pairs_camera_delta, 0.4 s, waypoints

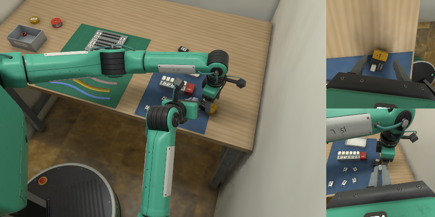R 102 -25 852, 49 -25 83, 87 12 -48, 8. L 198 -24 1003, 7 61 79, -54 69 -48, 70. Camera 896, -1 -53 -85

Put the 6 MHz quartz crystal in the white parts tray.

R: position x=+0 y=+0 z=+0 rotation rx=+0.1 ry=+0.0 rz=+0.0 grip=-8 | L: position x=-3 y=-12 z=-18 rotation rx=-7.0 ry=-16.7 rz=-13.9 grip=-3
